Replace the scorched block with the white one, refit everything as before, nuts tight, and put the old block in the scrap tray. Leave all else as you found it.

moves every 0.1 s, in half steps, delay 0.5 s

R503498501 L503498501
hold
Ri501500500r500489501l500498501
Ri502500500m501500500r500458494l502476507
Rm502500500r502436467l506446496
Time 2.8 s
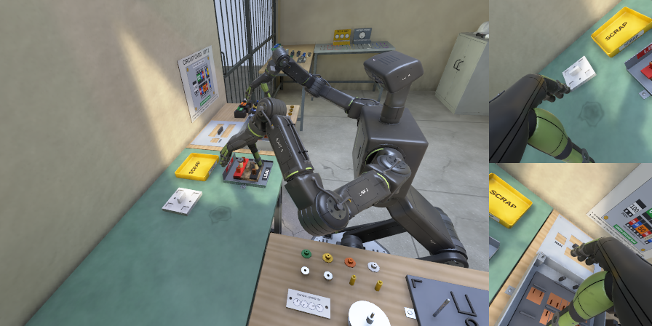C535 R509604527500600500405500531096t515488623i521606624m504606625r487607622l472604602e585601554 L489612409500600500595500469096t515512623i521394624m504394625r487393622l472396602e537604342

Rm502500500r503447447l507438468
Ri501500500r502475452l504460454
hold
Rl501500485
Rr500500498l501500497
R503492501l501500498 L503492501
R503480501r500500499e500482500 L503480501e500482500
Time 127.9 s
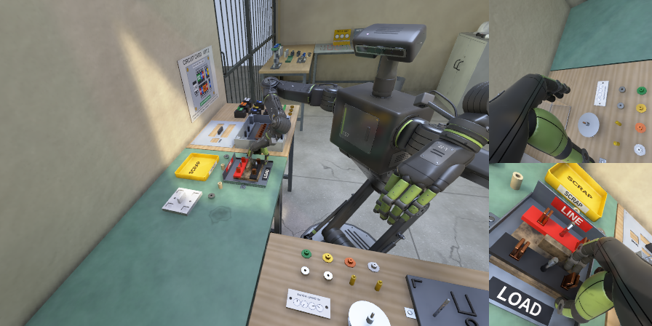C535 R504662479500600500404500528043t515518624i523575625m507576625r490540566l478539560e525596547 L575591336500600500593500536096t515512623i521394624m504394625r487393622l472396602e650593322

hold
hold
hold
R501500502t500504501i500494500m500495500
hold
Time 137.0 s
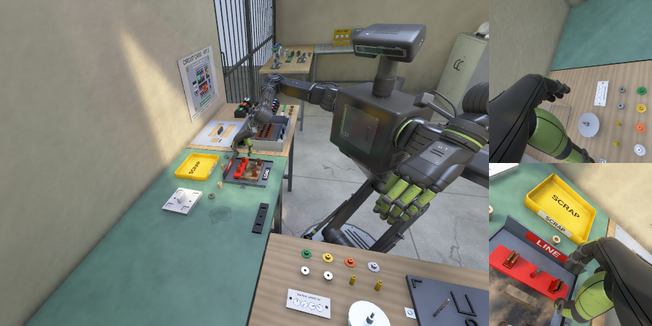C535 R486652485501600499404501528044t515517624i524575625m507576625r490541565l478539559e530591552 L575591336500600500593500536096t515512623i521394624m504394625r487393622l472396602e650593322

R503508501
R501508502
R501510502
R503510501
R502510499
R500510500
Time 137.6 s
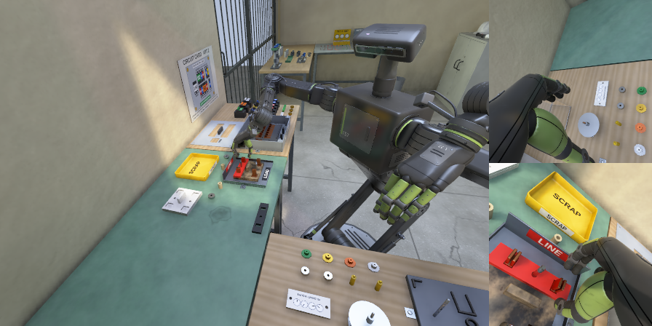C535 R486654485501600499404501528044t515517624i524575625m507576625r490541565l478539559e529592552 L575591336500600500593500536096t515512623i521394624m504394625r487393622l472396602e650593322

R501510502
R501510502
R501510502
R501510502
R501510502
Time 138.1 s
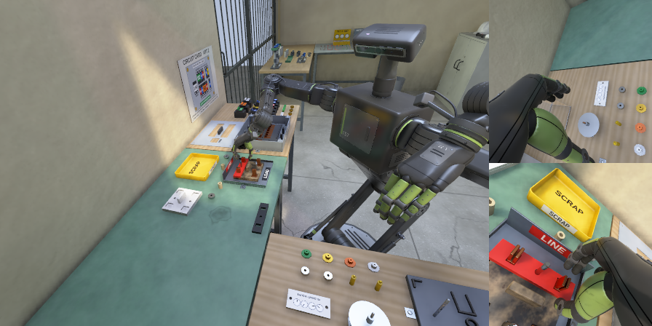C535 R486657485501600499404501528044t515517624i524575625m507576625r490541565l478539559e529593551 L575591336500600500593500536096t515512623i521394624m504394625r487393622l472396602e650593322

R502508499
R502508499
R501510502
R501510502
R501510502501502502500t500501500
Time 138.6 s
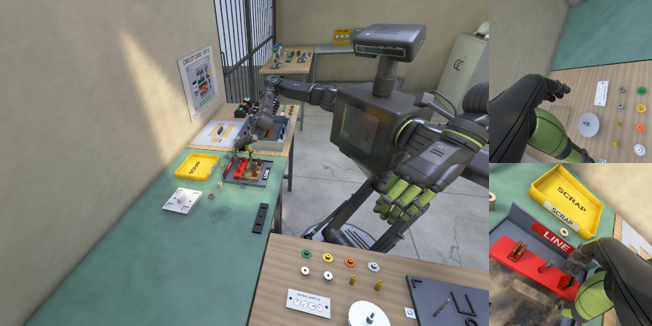C535 R486660485501600499404501528044t515517624i524575625m507576625r490541565l478539559e528594551 L575591336500600500593500536096t515512623i521394624m504394625r487393622l472396602e650593322

R501498502500500500500t501501500
hold
hold
hold
hold
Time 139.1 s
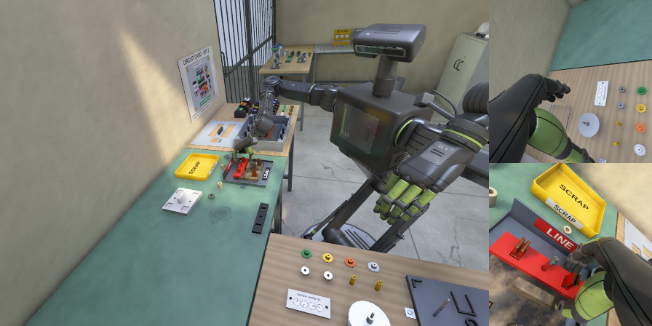C535 R486663485501600499404501528044t514517624i524575625m507576625r490541565l478539559e528595551 L575591336500600500593500536096t515512623i521394624m504394625r487393622l472396602e650593322

hold
R501498502501502502500t500505500i500496500m500496500
hold
Rm500496500
Rt500504500i500497500m500496500
Ri500497500m500496500
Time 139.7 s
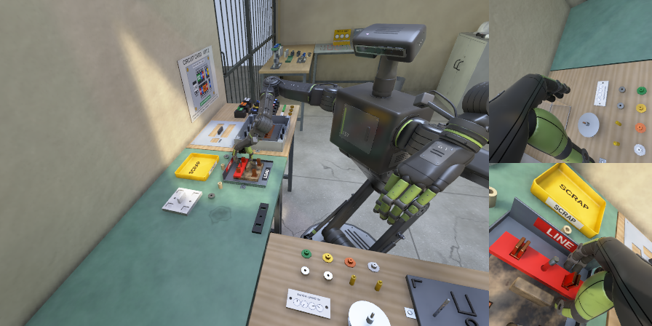C535 R486663485501600499404501528043t515518624i524575625m507576625r490541565l478539559e528595551 L575591336500600500593500536096t515512623i521394624m504394625r487393622l472396602e650593322

Rt500504500m500496500
Rt500499500i500497500m500501500
Rt501511498i499496500m499495499r500500499l501501499
Rt502524493i498490498m499489496r500500497l501501498
Rt503534488i498486496m499484494l501501497
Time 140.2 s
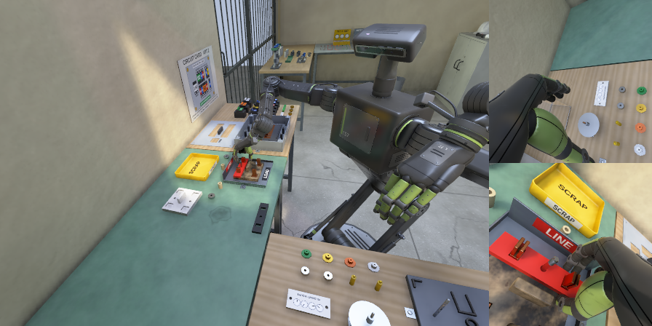C535 R486663485500600500404500529034t515522624i524571625m507571625r490541565l478539559e528596550 L575591336500600500593500536096t515512623i521394624m504394625r487393622l472396602e650593322

R501492502497500499500t503532488i498485495r500500497
R502478503492500502500t503532488i498483495m500483494r500500497l500500498
R502460503490500504500l500500498
R502446503r500500497l500500498
R501440502l501501498
R500438500r500501497l500501498
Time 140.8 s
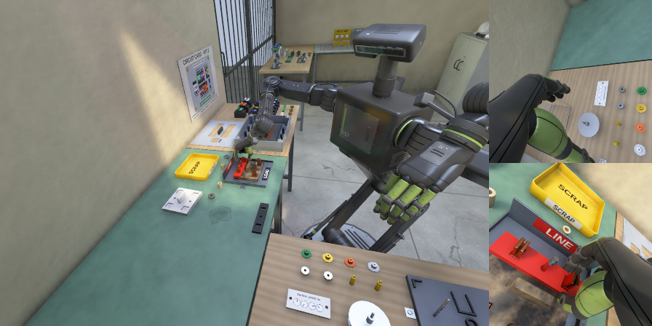C535 R486663485500600499404500529028t515526624i523569625m506569625r490541563l479540557e528596550 L575591336500600500593500536096t515512623i521394624m504394625r487393622l472396602e650593322

R499444487500496500500
R496454463500488500500r500501498l500500498e484476477
R494466440500482500500e471476461
R493478424500480500500r499501498l500501498e464480449
R492490418498480501500e463486443
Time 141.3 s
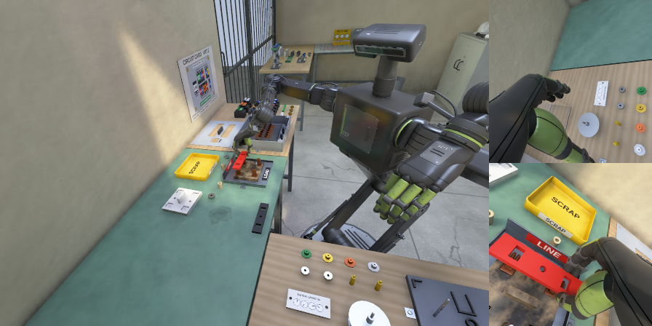C535 R486650485499600495404500529028t515526624i523569625m507569625r490541559l479540554e531593554 L575591336500600500593500536096t515512623i521394624m504394625r487393622l472396602e650593322

R491496416498480501500e464492442
R492498415498480501500e467492438
R493500417500480500500
R493502420500480500500
R492504418498480501500
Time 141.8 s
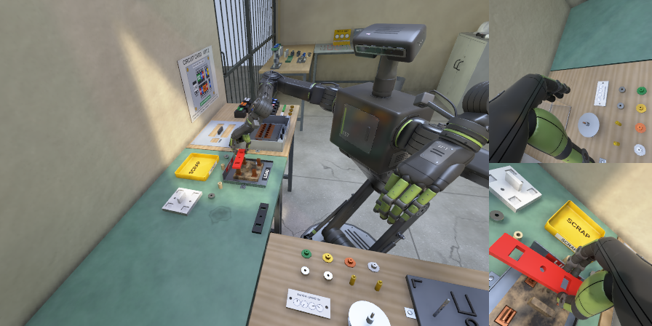C535 R484641470500600495401500515028t515526624i523569625m507569625r490542556l478541551e526587546 L575591336500600500593500536096t515512623i521394624m504394625r487393622l472396602e650593322

R492506418498482501500
R493508417498482501500e481504432
R493510420498480501500e486500436
R494512422498480501500
R494514422498482501500
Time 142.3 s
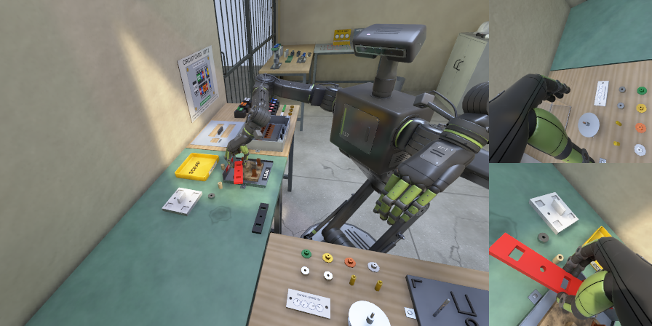C535 R482641447501600495400501496028t515526624i523569625m507569625r490542556l478542551e517586529 L575591336500600500593500536096t515512623i521394624m504394625r487393622l472396602e650593322

R491516421498482501500
R491518421498480501500
R492520423498480501500
R493526424498480501500e504518430
R494530426498480501500
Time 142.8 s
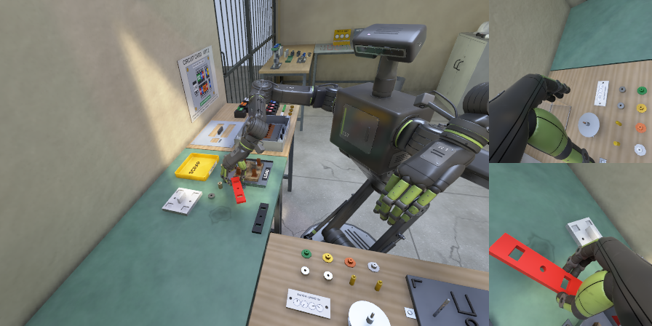C535 R479645423502600495402500478028t515526624i523569625m507569625r490542556l478542551e512587510 L575591336500600500593500536096t515512623i521394624m504394625r487393622l472396602e650593322

R493536431498482501500
R493544436498482501500
R496548451498480501500
R497546472498480501500
R498536489498486501500
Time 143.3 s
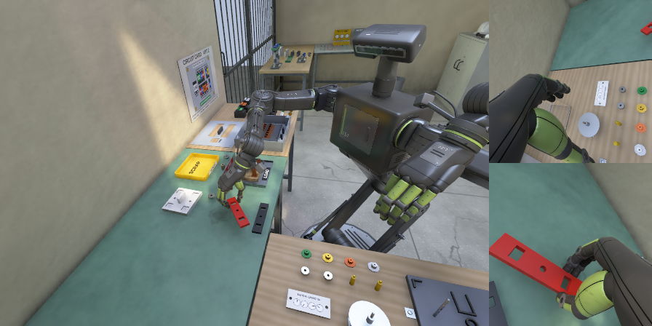C535 R477651401502600495408500460028t515526624i523569625m507569625r490542556l478542551e511592491 L575592336500600500593500536096t515512623i521394624m504394625r487393622l472396602e650593322

R500522500
R501510502
hold
hold
hold
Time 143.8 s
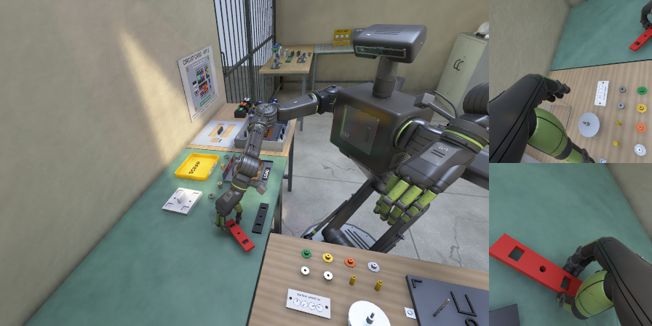C535 R475664387503600496417500444028t515526624i523569625m507569625r490542556l478542551e514602477 L575592335500600500593500536096t515512623i521394624m504394625r487393622l472396602e649593322

R500500504
R500504504
R502508503
R501508502
R501498502
R502496503t502532488i499485496r500501500
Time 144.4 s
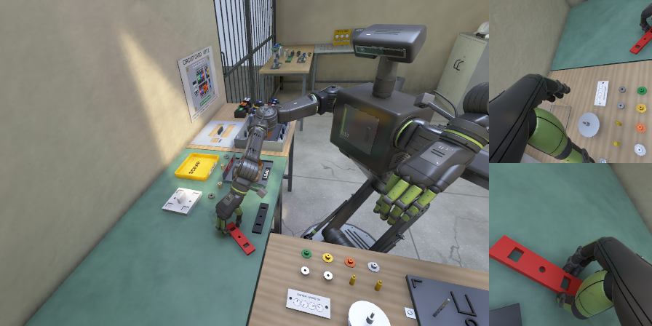C535 R475667387503600495418500443028t515526624i523569625m507569625r490542556l478542551e514604477 L575591336500600500593500536096t515512623i521394624m504394625r487393622l472396602e649593322

hold
hold
hold
hold
Rt502528490i499487496m498486494
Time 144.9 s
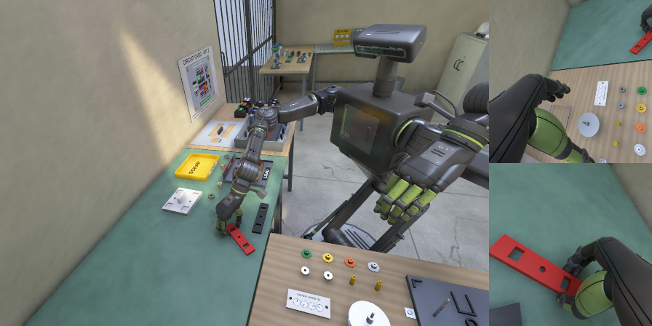C535 R475668387503600495418500443028t515526624i523568625m507568625r490542556l478542551e515605477 L575591336500600500593500536096t515512623i521394624m504394625r487393622l472396602e649593322

R501496502t501512497i500495499m499494498
R501494502t500499500i500501500m500501500
R501492502t500497500i500503500m501503500
R501484502t500496500i500505500m501504500
R502478503t501492500i500508500m500507500r500499504l500499503
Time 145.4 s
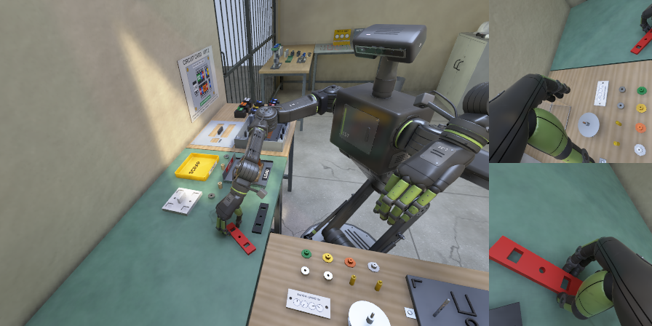C535 R475668387503600495418500443028t514526624i524568625m507569625r490543556l478542551e514605477 L575591336500600500593500536096t515512623i521394624m504394625r487393622l472396602e649593322

R502476503t501494500i500505500m500505500
R502478503t501497500i500502500m499502500r500498507l501498506
R501484502r500500504
Rr500501503l500500503
Rr500500502l500500502
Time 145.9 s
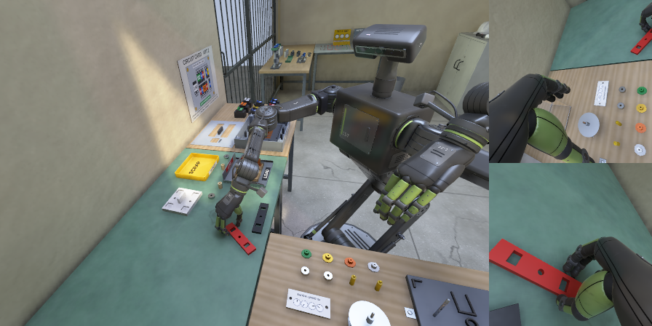C535 R475665387503600495418500443036t514522624i524572625m507572625r490543556l478542551e514604477 L575591336500600500593500536096t515512623i521394624m504394625r487393622l472396602e649593322

Rl500500502
hold
Rt500497501i499504501m500496498r500499501
Rt500488502i497514502m499483488r500499501
Rt500478500i495524500m499470468
Rt500475498i494524497m500474458r500500501
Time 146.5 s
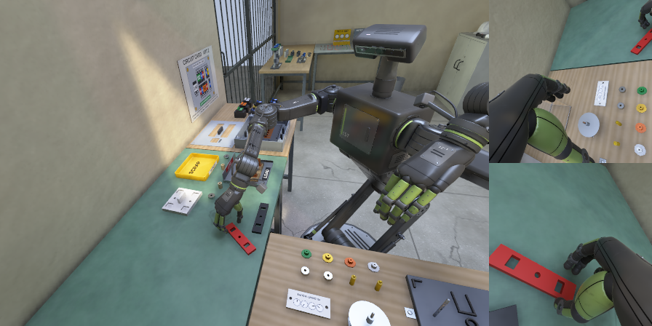C535 R475662387503600495418500443043t515518624i524576625m506576625r490542564l478540558e514602477 L575591336500600500593500536096t515512623i521394624m504394625r487393622l472396602e649593322

Rt500481497i494516496m501485466r500500501
Rl501499501
Rm500498493
Ri499501500m500500495
hold
hold
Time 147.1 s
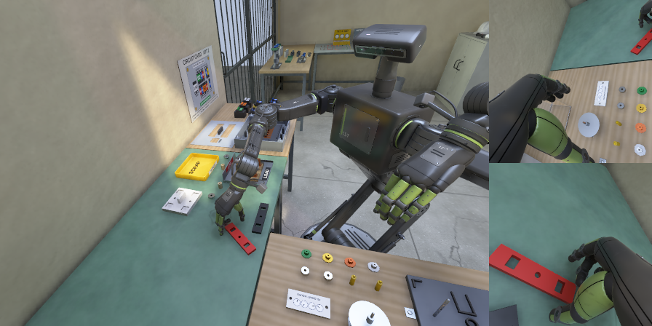C535 R475662387503600495418500443060t515498625i519598626m505547596r490540565l478540559e514602477 L575591336500600500593500536096t515512623i521394624m504394625r487393622l472396602e649593322

hold
R504478514500492500500t500517502i500488502
R506456529500482500500
R509446556501480502500t500515501i500487501
R515448582501480502500t500509500i500489500e484468588
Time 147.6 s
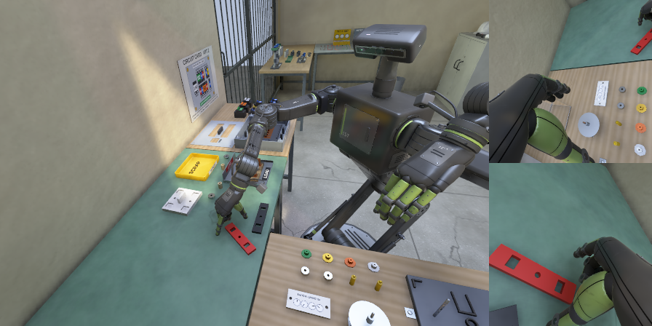C535 R475662387503600495418500443072t515488623i515606623m506543575r490540566l479539560e514602477 L575591336500600500593500536096t515512623i521394624m504394625r487393622l472396602e649593322

R518454597501480502500t500502500i500495501m500500499e490470605
R520464601502482499500t501515499i501484500m500500497r500500498l500501498e497478603
R521474602502482499500t500503500i500497500m500500499r500499500l500501500e505490603
R521476602501480502500t501515499i501486499m500500498r500500498l500501498e513492605
R520480605503480501500t499495500i499505500m500500502r500500501l500500501e520492601
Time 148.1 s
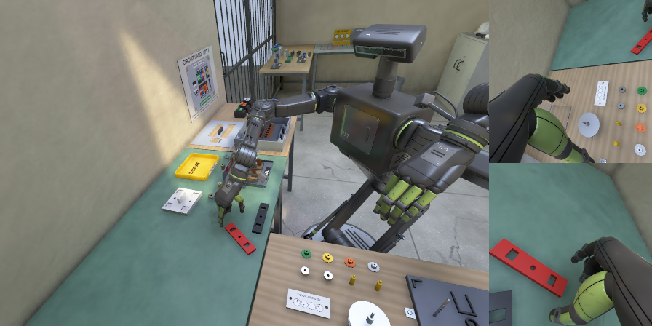C535 R476655393503600496424500435050t515504625i515594626m506543575r490540566l479539560e512599486 L575592336500600500593500536096t515512623i521394624m504394625r487393622l472396602e649593322

R520484605503480501500e527498596
R520486605501480502500i499507500e534504597
R521492607502480499500e541508597
R521494607502480499500e548506593
R520500605503480501500e553508585
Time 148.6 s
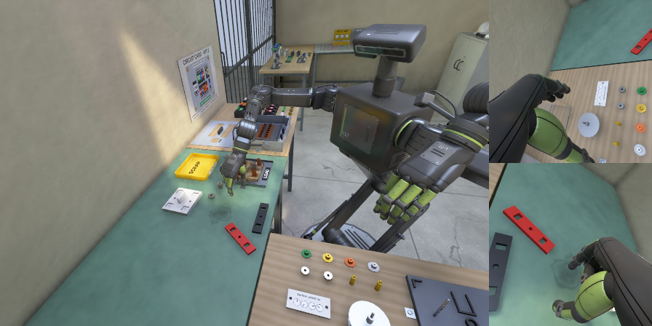C535 R482646420502600497437499422033t516514625i516580626m506543573r490540565l479540559e512593515 L575591336500600500593500536096t515512623i521394624m504394625r487393622l472396602e650593322

R519506603501482502500e557508578
R520512601503482501500
R515520578503480501500
R510526550501480502500
R506518525
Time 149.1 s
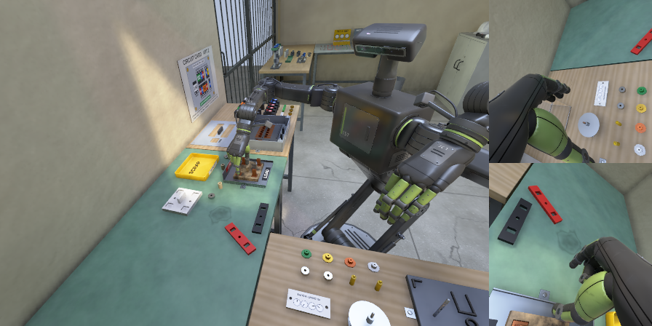C535 R487643448502600499453500412039t515510625i515584626m506543575r490540566l478539560e522594543 L575591336500600500593500536096t515512623i521394624m504394625r487393622l472396602e650592322

hold
hold
hold
hold
hold
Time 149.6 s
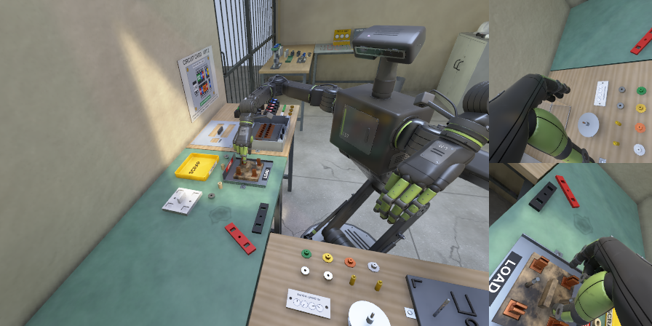C535 R492648471500600500470500405039t515510625i515584626m506543575r490540566l478539560e536597559 L575591336500600500593500536096t515512623i521394624m504394625r487393622l472396602e649593322

R501510502
R503524501500498500500
R506536501
R506542501
R504538500
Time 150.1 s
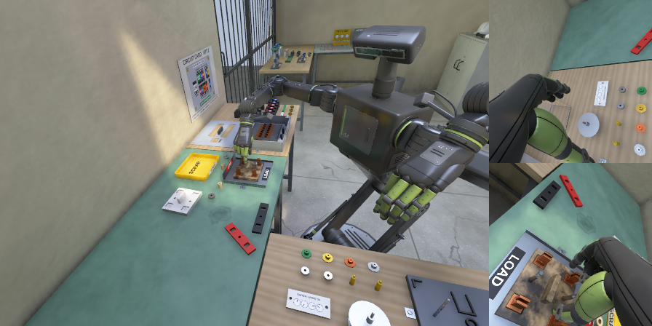C535 R492648472500600500471500404039t515510625i515584626m506543575r490540566l478539560e536598559 L575591336500600500593500536096t515512623i521394624m504394625r487393622l472396602e649593322

R503528501
R501516502
hold
hold
hold
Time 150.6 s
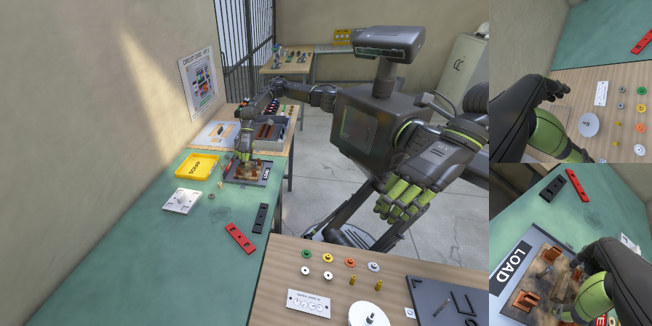C535 R492657472500600500472500404039t515510625i515584626m506543575r490540566l479539560e536600559 L575591336500600500593500536096t515512623i521394624m504394625r487393622l472396602e649593322

Rt500506500i500497500
hold
Ri500497500
Rt500504500i500496500
Ri500495500
Rt500503500
Rt500504500i500501500
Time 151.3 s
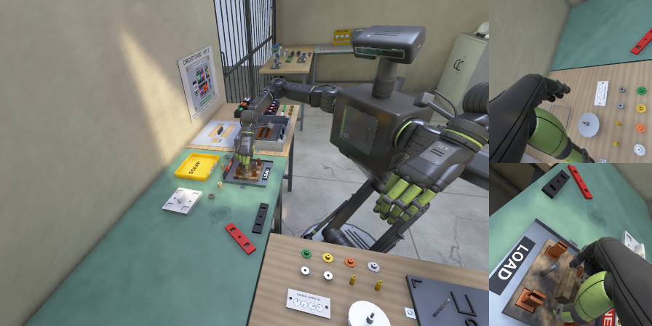C535 R492660472500600500472500404039t515510625i515584626m506543575r490540566l479539560e536601559 L575591336500600500593500536096t515512623i521394624m504394625r487393622l472396602e649593322

Rt501501500i501498500
Rt501513498i501485498m500500498r500500499l500500499
Rt502525494i503472494m500500497r500500497l501500497
Rt503533490i504464489
Rm500500497r500500497
R503486501t503534489i505464489m500500497r500500497l501500498
R501466502m500500497l500500498
R500442500m500500497r500500497l500500498
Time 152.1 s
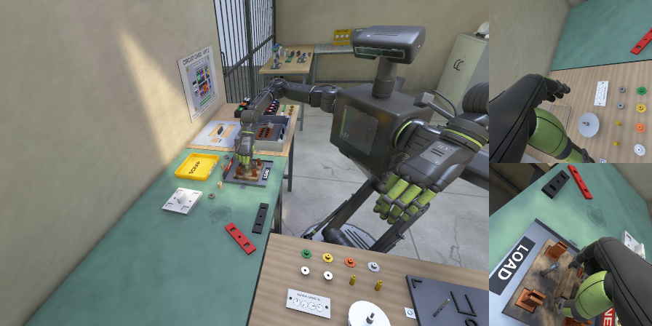C535 R492660472500600500472500404028t515518625i515579626m506543574r490540566l478539559e536601559 L575591336500600500593500536096t515512623i521394624m504394625r487393622l472396602e649593322

R502428499i503464488m500500497r500500497l500500498
R504420500
R503420501m500500497r500501497l500501498e499478498
R500418496e493476493
R497412488m500500497l500501498e487474487
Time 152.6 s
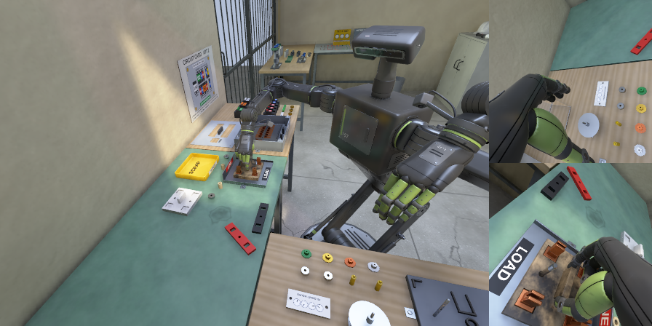C535 R492657472501600500472501404026t515520625i517578626m506544569r490540561l479540555e536600559 L574591336500600500593500536096t515512623i521394624m504394625r487393622l472396602e649593322

R493408474e478470476
R489408455m500501498r499501499l500501499
R482422433
R476442416
R473468406t503535489r500502499
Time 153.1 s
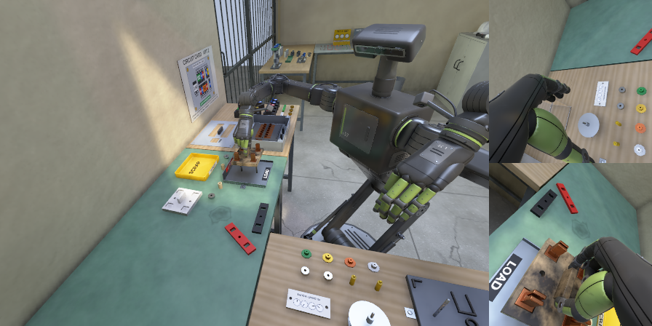C535 R492637471500600500472500404027t515519625i515577626m506544565r490541557l478540553e536596559 L575591336500600500593500536096t515512623i521394624m504394625r487393622l472396602e650593322

R472492405
R474516408498500501500
R476534411e467506427
R478550422e471514431
R480564433e477522436
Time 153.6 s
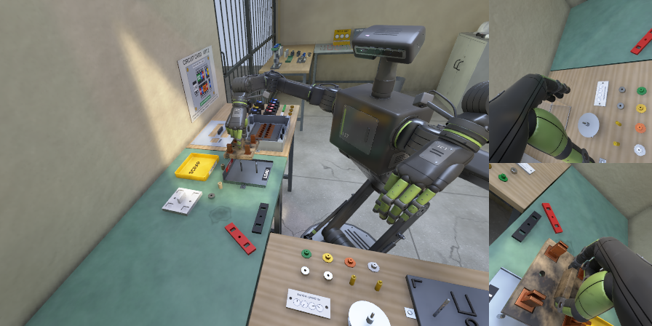C535 R487619454500600501472501404027t515519625i515577625m506545563r490541556l478542551e526587546 L575591336500600500593500536096t515512623i521394624m504394625r487393622l472396602e649593322

R483578445e483530445
R488586458e486538455
R492586472e491544470
R496586486e494544483
R500572496e497534488
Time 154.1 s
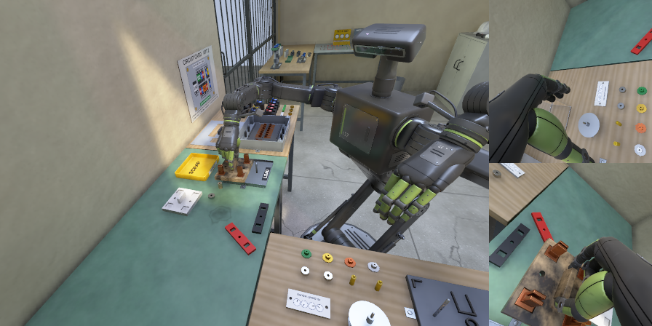C535 R479628430501600501472501404027t515519625i515577625m506545563r490543556l478542551e515587524 L575591336500600500593500536096t515512623i521394624m504394625r487393622l472396602e650592322

R502554503e500528496
R502526503e500518496
R502506503e501506497 Le497500499
Re499496498
hold
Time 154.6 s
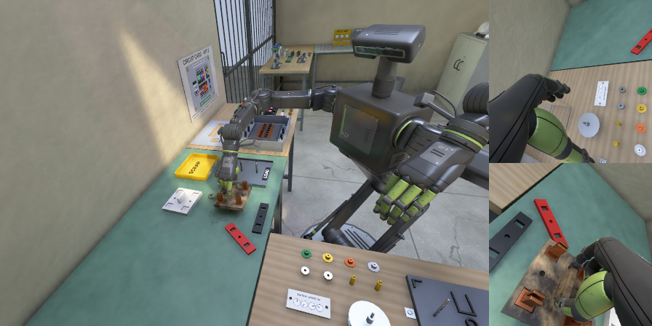C535 R476653420500600501472501404027t515519625i515577625m506545563r490543556l478542551e511598513 L575591336500600500593500536096t515512623i521394624m504394625r487393622l472396602e650593322

hold
R501492502
R501498502
R502502503
R502502503
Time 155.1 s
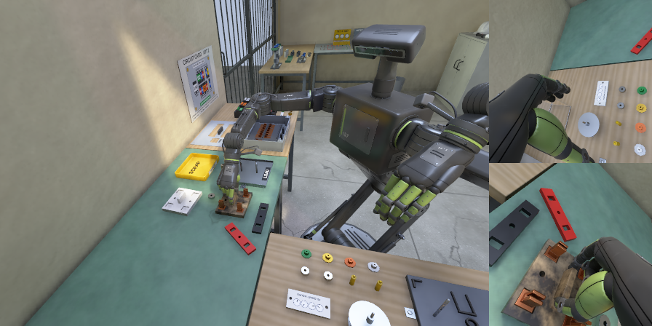C535 R476661420500600500472500404027t515519625i515577625m506545563r490543556l478542551e511602513 L575592336500600500593500536096t515512623i521394624m504394625r487393622l472396602e650593322

R502502503
R502492503
hold
hold
hold
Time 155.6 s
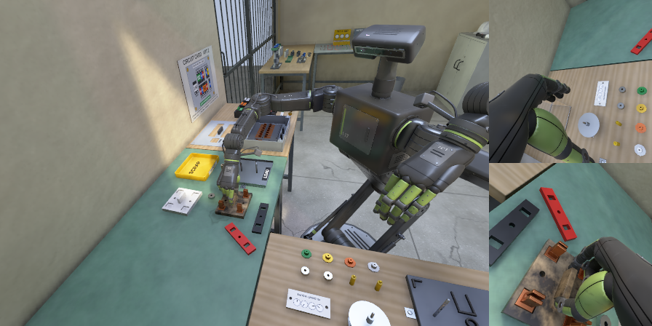C535 R476661420500600500472500404027t515519625i515577625m506545563r490543556l478542551e511603513 L575591336500600500593500536096t515512623i521394624m504394625r487393622l472396602e649593322

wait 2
Rt502533490i505466490
R501496502t500517497i502483497
Rt500499500i499500500
R501494502t500498500i498502500
R501490502t500496500i499504500
R502484503t500489499i500510499m500499503r500498502l500499501
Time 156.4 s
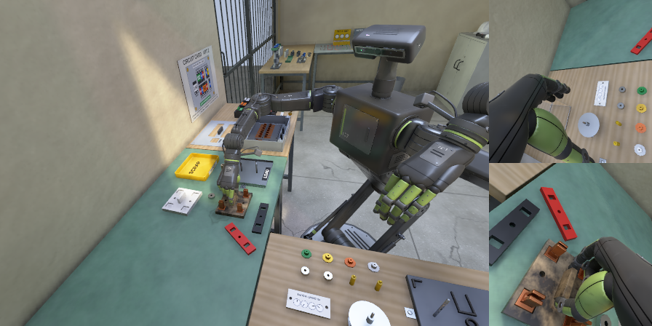C535 R476661420500600501472501404027t515519625i515577625m506545563r490543556l478542551e511603513 L575591336500600500593500536096t515512623i521394624m504394625r487393622l472396602e649593322

R502474503i501508499m500499507r500499504l501497503
R500456504t501494500i501503500m500498507r500497505l501498505
R502444503t501500500i500498500m500499507r500499506
R502452503t500502500m500500505l500500502
R501466502t500502500m500501504r500500504l500500502
